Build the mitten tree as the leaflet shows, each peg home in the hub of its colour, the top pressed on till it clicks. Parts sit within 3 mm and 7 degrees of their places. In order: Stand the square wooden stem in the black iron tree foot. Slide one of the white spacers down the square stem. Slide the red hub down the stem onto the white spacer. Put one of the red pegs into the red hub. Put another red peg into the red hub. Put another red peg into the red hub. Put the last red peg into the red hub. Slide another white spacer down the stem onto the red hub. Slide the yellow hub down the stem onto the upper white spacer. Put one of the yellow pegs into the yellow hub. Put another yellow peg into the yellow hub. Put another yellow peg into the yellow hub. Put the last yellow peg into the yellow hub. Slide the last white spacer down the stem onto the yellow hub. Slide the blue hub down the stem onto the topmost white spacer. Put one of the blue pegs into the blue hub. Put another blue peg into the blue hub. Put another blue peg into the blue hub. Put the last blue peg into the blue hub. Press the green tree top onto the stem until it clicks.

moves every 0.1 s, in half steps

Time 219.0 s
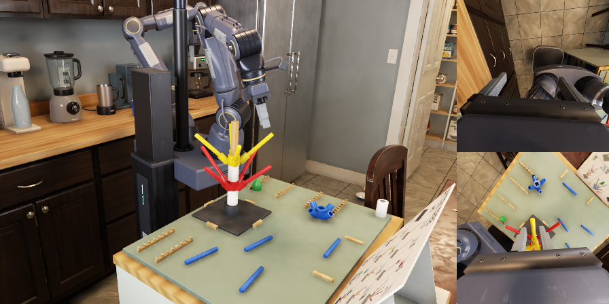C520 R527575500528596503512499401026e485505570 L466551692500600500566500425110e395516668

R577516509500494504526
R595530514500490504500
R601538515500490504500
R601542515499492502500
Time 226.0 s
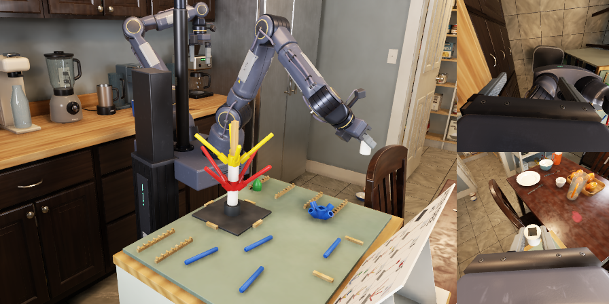C520 R609591514573561530538499408031e532510552 L466551692500600500566500425110e396516668

R484468514
R494486506
R497496501
hold
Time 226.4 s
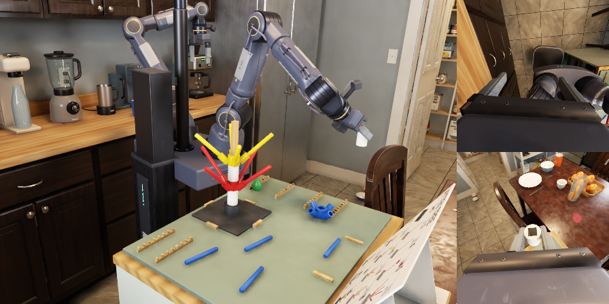C520 R607586516573562530538500408031e528508553 L466551692500600500566500425110e396516668

hold
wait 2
B498500500
B492500500
B483500500
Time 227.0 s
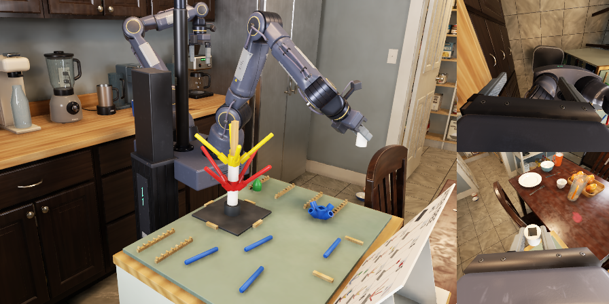C520 R607587516573562530538500408031e527508552 L466552692500600500566500425110e395516667

B472499500
B463499500
B455499501
B449499501
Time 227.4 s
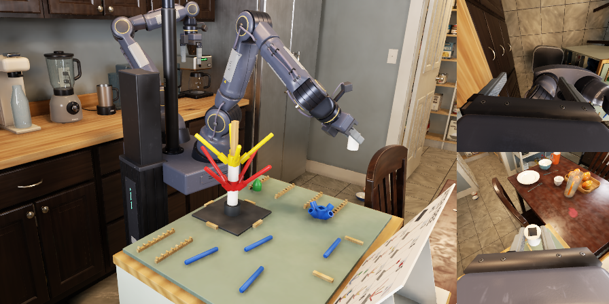C520 R596586506573561530538500408031e516508543 L455551681500600500566500425110e384516657

B442499500
B437499500
B433499501
R499498502 B429499501
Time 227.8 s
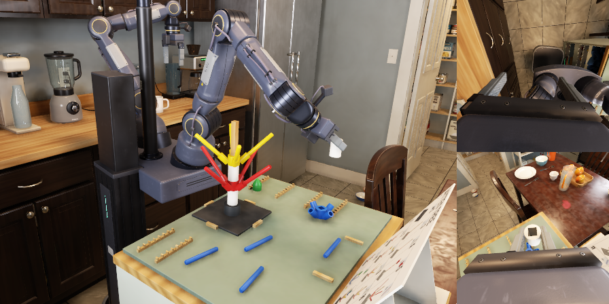C520 R580587491573562530539500408031e497508525 L438551667500600500566500425110e365516640

B429499500
B430498500
B429498501
B430499501
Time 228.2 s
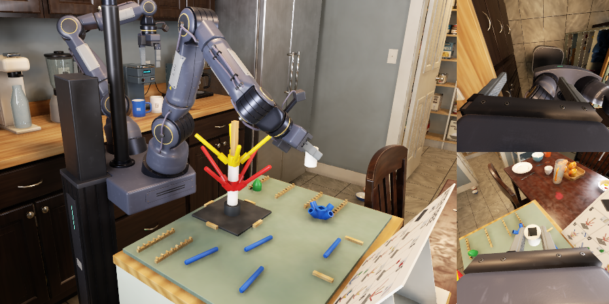C520 R555586468573562530539500408031e475508505 L413552644500600500567500425110e343516619

B436499500
B440499500
B448499501
B454499501
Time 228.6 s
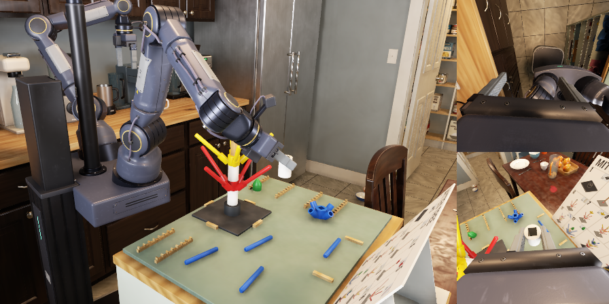C520 R538586453573561531539500408031e457508488 L396551628500600500567500425110e324516602

B461499500
B469499500
B478500500
B489500500
